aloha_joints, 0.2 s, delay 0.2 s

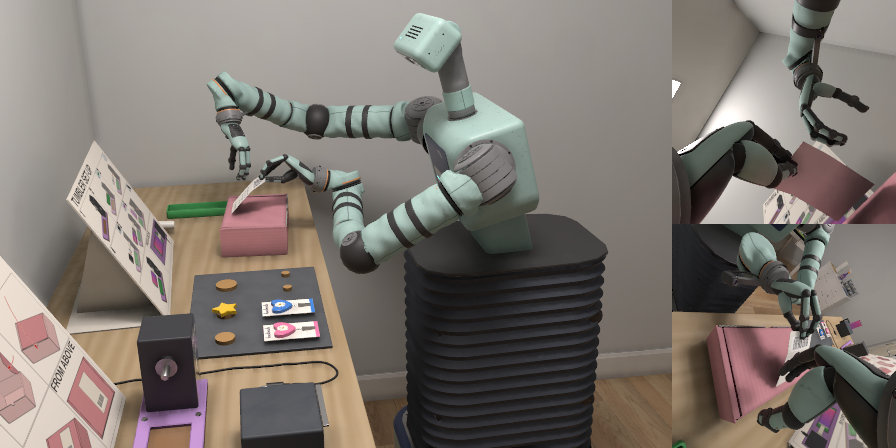R joints 87 49 -34 70 145 -129 -28, 605 -192 146, 19 -8 -98, -38 91 -14, 49, tips 13 8 105, 18 70 105, 3 71 105. L joints 72 5 -66 98 -16 -118 109, 542 -100 152, 94 11 -32, -32 2 -95, 0, tips 13 -36 103, 18 -42 105, 3 -43 104. Torso joints 143. Base. Camera 589 1640 690, -11 -93 -36, -99 13 -3
[1.251, 0.096, -1.146, 1.718, -0.281, -2.068, 1.901, 0.00, 0.013, -0.036, 0.103, 0.018, -0.042, 0.105, 0.003, -0.043, 0.104, 1.514, 0.862, -0.597, 1.214, 2.539, -2.251, -0.497, 0.61, 0.013, 0.008, 0.105, 0.018, 0.070, 0.105, 0.003, 0.071, 0.105, 0.143, 0.000, 0.000, 0.000]

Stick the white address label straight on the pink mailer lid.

[1.188, 0.095, -1.185, 1.731, -0.286, -2.080, 1.957, 0.00, 0.019, -0.067, 0.084, 0.015, -0.014, 0.088, 0.005, -0.029, 0.093, 1.543, 0.821, -0.617, 1.179, 2.572, -2.293, -0.539, 0.61, 0.013, 0.008, 0.105, 0.018, 0.070, 0.105, 0.003, 0.071, 0.105, 0.143, 0.000, 0.000, 0.000]
